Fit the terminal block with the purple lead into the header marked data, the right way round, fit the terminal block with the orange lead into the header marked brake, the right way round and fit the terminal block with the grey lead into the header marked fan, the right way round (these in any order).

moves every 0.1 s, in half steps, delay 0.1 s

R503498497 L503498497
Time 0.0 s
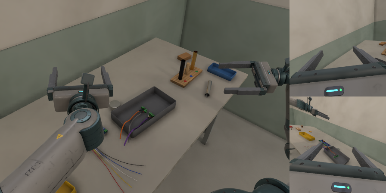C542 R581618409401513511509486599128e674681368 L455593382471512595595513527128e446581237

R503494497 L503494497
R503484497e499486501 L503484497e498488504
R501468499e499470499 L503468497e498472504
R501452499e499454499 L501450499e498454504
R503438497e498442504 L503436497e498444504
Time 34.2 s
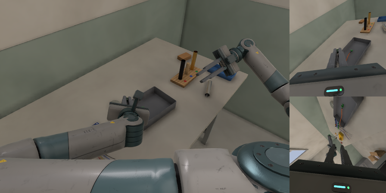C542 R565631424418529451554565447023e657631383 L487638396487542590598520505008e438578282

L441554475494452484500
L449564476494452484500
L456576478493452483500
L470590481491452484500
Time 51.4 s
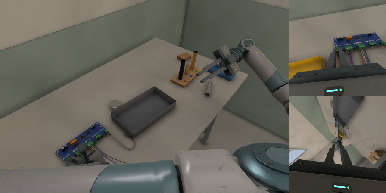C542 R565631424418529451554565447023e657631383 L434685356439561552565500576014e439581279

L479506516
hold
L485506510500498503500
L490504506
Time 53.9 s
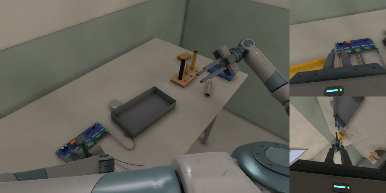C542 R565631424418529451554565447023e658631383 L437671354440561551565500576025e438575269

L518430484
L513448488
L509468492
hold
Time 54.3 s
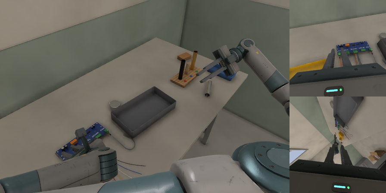C542 R565631424418529451554565447023e658631383 L439660352440561551565500576025e439571261

hold
L501496499
hold
hold
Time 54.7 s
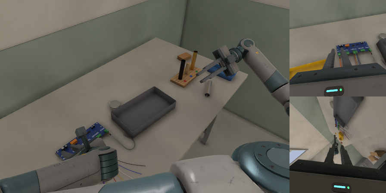C542 R565631424418529451554565447023e658631383 L439659352440561551565500576025e439570260

hold
hold
hold
hold
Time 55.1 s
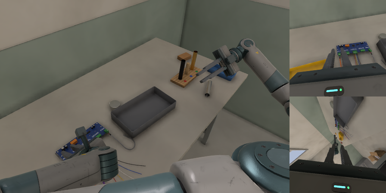C542 R565631424418529451554565447023e658631383 L439659352440561551565500576025e439570260

hold
hold
hold
hold
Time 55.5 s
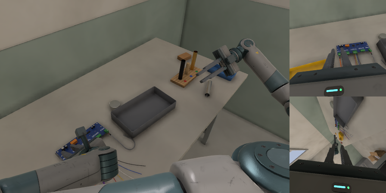C542 R565631424418529451554565447023e658631383 L439659352440561551565500576025e439570260

done
